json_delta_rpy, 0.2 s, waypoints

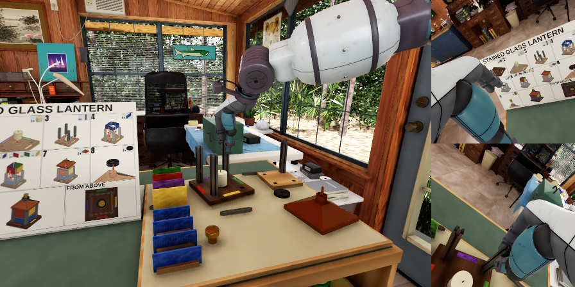R 840 -381 128, 5 -2 -100, 97 -25 6, 1, tips 22 43 153, 24 73 155, 9 55 79. L 740 171 348, 0 0 -100, -100 0 0, 119, tips 22 14 152, 30 -130 154, 6 -130 154. Base. Camera 319 20 311, 79 -55 -26, -57 -82 0

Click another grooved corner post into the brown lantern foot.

{"right": {"position": {"x": 0.0, "y": 0.0, "z": -2.0}, "rotation": {"roll": 0.0, "pitch": 0.0, "yaw": -2.0}, "grip": 0.00, "thumb": {"thumb_x": 6.0, "thumb_y": 37.0, "thumb_z": -17.0}, "index": {"index_x": 7.0, "index_y": -36.0, "index_z": -18.0}, "middle": {"middle_x": 0.0, "middle_y": 0.0, "middle_z": 1.0}}, "left": {"position": {"x": 0.3, "y": -0.6, "z": 0.6}}, "base": {"forward": 0.4, "left": 0.4, "turn_left": 0.0}}
